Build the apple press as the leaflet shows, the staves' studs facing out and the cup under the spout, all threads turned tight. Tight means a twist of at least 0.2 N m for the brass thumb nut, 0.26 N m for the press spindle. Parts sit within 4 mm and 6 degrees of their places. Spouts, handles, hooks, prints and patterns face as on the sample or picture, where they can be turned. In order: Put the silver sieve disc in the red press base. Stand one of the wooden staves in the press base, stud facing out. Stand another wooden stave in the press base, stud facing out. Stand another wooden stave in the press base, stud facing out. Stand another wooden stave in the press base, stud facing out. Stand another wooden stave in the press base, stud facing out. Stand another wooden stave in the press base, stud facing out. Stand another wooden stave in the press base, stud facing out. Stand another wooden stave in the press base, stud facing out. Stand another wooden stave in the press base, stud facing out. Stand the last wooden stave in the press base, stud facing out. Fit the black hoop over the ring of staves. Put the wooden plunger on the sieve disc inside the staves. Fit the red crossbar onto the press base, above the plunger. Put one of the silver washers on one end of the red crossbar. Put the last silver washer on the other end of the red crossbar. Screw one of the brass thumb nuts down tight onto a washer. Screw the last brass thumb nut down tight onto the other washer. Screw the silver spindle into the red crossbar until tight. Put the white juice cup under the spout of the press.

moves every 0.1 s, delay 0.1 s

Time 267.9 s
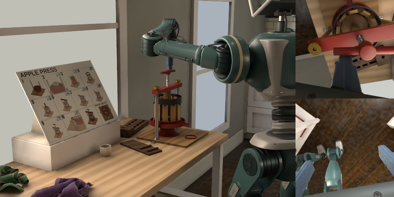C512 R672589752500600500594500533110e740530719 L530576736500600501417501444000e505538666

L511500471
L503500474
L499500484
L499500494
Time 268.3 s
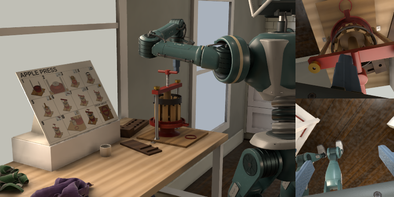C512 R672589752500600500594500533110e740530719 L534576725500600502417501444000e502539658

hold
hold
L499500499
L498500497
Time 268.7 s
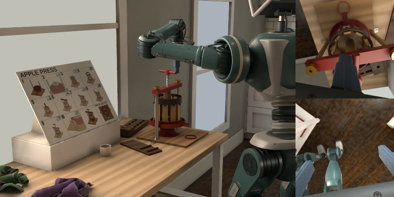C512 R672589752500600500594500533110e740530719 L534576724501600501417501444000e502539658

L497500496
L497500495
L497500494
L497500494
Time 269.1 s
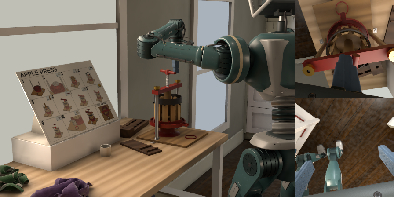C512 R672589752500600500594500533110e740530719 L533576723501600501417501444000e501539656

L497500495
L496500495
L495500495
L494500495
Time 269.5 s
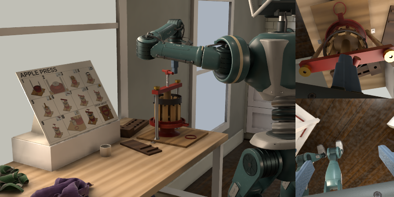C512 R672589752500600500594500533110e740530719 L531576721501600501417501444000e500540654

L495500496
L495500496
L495500496
L494500497
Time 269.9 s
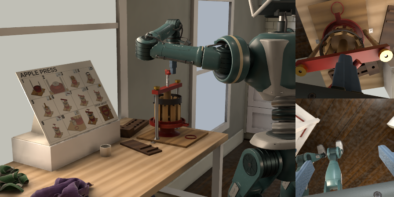C512 R672589752500600500594500533110e740530719 L529576719501600501417501444000e500540652

L494500498
L494500498
L494500498
L493500498
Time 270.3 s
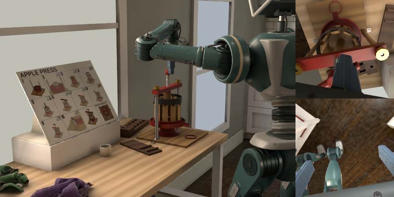C512 R672589752500600500594500533110e740530719 L527576718501600501417501444000e499541650

L493500499
L494500499
L494500499
L494500500
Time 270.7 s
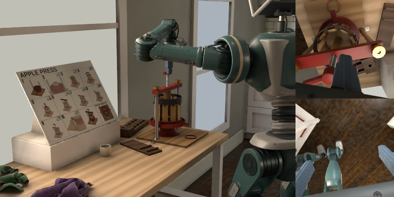C512 R672589752500600500594500533110e740530719 L524576718501600501417501444000e499541649

L493501501
L494501501
L494500501
L494500501
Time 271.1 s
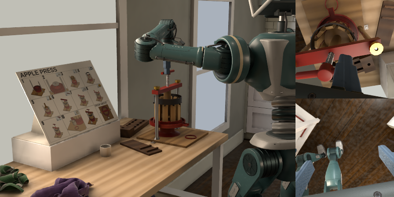C512 R672589752500600500594500533110e740530719 L522576718501600501417501444000e499541649

L494500502
L494500502
L494500503e501496501
L495500503
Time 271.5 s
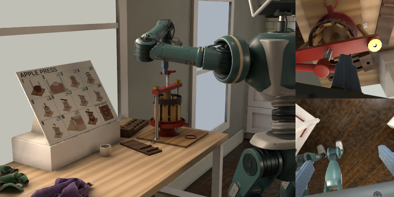C512 R672589752500600500594500533110e740530719 L519576719501600501417501444000e499541649

L495500504
L495500504
L495500504
L495500504
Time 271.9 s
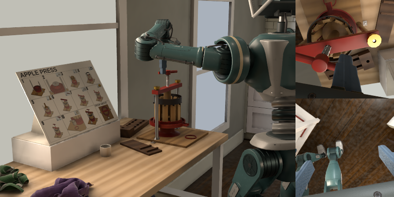C512 R672589752500600500594500533110e740530719 L517576720501600501417501444000e499540649

L496501505
L496501506
L496501506
L496500505
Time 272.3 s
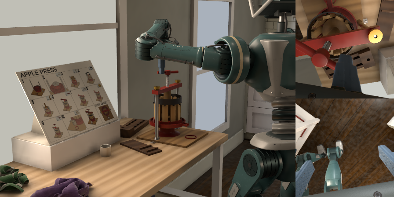C512 R672589752500600500594500533110e740530719 L516576722501600501417501444000e499540651

L496500505
L497500506
L498500506
L498500506
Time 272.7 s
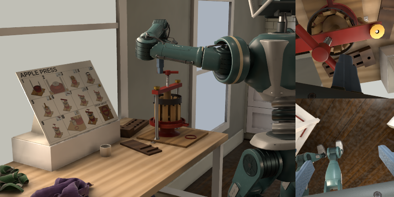C512 R672589752500600500594500533110e740530719 L515576724501600501417501444000e500540652

L498500506
L499500506
L499500507
L499500507
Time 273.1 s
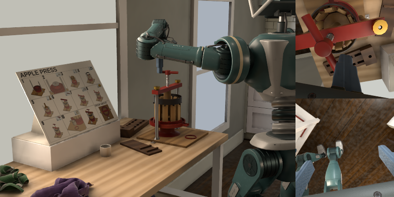C512 R672589752500600500594500533110e740530719 L514576727501600501417501444000e501540655

L500501506
L501501506
L501500506
L501500507
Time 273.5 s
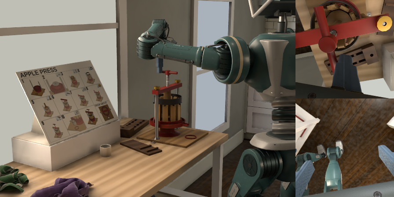C512 R672589752500600500594500533110e740530719 L514576729500600501417501444000e501540657

L501500507
L501500506
L502500506
L503500506
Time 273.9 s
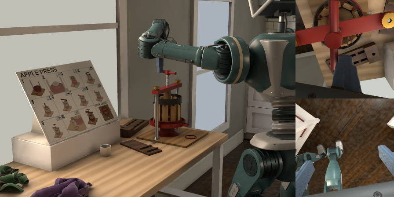C512 R672589752500600500594500533110e740530719 L515576732500600501417501444000e502539660

L503500505
L503500505
L504500505
L504500506
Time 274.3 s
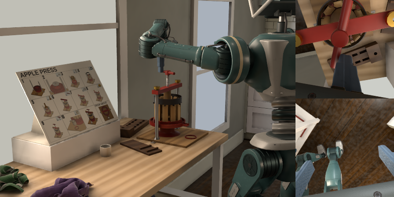C512 R672589752500600500594500533110e740530719 L516576734500600501417501444000e503539662

L504500506
L504501505
L506501505
L507501505
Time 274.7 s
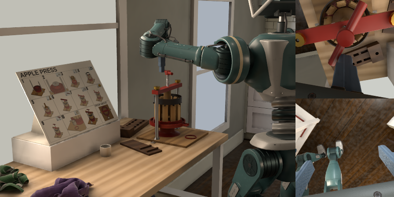C512 R672589751500600500594500533110e739530719 L517576735500600501417500444000e504539663

L507500506
L508500506
L508500507
L510500507501500499500
